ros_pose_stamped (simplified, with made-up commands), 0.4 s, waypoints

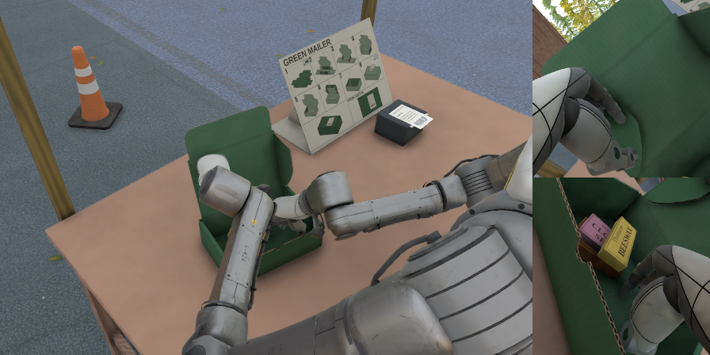R 573 -21 18, 7 -12 -99, 90 44 1, 36, tips 13 13 133, 16 84 135, 7 47 79, -11 44 71. L 688 81 170, 30 -16 -94, -83 44 -34, 22, tips 14 -23 134, 17 -75 135, 7 -47 80, -11 -44 71. Base. Camera 24 559 938, 54 -51 -67, -69 -73 0
right_pose: {position: {x: 0.5729, y: -0.0207, z: 0.0180}, orientation: {x: 0.528, y: 0.847, z: -0.033, w: 0.062}}
right_gripper: {position: 0.0362}
right_thumb: {thumb_x: 0.0125, thumb_y: 0.0134, thumb_z: 0.1334}
right_index: {index_x: 0.0158, index_y: 0.0842, index_z: 0.1347}
right_middle: {middle_x: 0.0069, middle_y: 0.0473, middle_z: 0.0788}
right_ring: {ring_x: -0.0110, ring_y: 0.0436, ring_z: 0.0706}
left_pose: {position: {x: 0.6883, y: 0.0812, z: 0.1698}, orientation: {x: -0.509, y: 0.843, z: -0.148, w: 0.090}}
left_gripper: {position: 0.0223}
left_thumb: {thumb_x: 0.0140, thumb_y: -0.0225, thumb_z: 0.1336}
left_index: {index_x: 0.0168, index_y: -0.0754, index_z: 0.1350}
left_middle: {middle_x: 0.0071, middle_y: -0.0467, middle_z: 0.0798}
left_ring: {ring_x: -0.0107, ring_y: -0.0438, ring_z: 0.0714}
base: {forward: 0.0000, left: 0.0000, turn_left: 0.000}

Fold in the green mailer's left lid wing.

right_pose: {position: {x: 0.5715, y: -0.0225, z: 0.0066}, orientation: {x: 0.528, y: 0.847, z: -0.037, w: 0.058}}
right_gripper: {position: 0.0373}
right_thumb: {thumb_x: 0.0125, thumb_y: 0.0142, thumb_z: 0.1337}
right_index: {index_x: 0.0167, index_y: 0.0880, index_z: 0.1354}
right_middle: {middle_x: 0.0069, middle_y: 0.0473, middle_z: 0.0789}
right_ring: {ring_x: -0.0110, ring_y: 0.0436, ring_z: 0.0707}
left_pose: {position: {x: 0.6935, y: 0.0788, z: 0.1681}, orientation: {x: -0.509, y: 0.843, z: -0.148, w: 0.090}}
left_gripper: {position: 0.0258}
left_thumb: {thumb_x: 0.0143, thumb_y: -0.0224, thumb_z: 0.1336}
left_index: {index_x: 0.0160, index_y: -0.0826, index_z: 0.1363}
left_middle: {middle_x: 0.0071, middle_y: -0.0468, middle_z: 0.0800}
left_ring: {ring_x: -0.0107, ring_y: -0.0439, ring_z: 0.0714}
base: {forward: 0.0001, left: 0.0001, turn_left: 0.000}
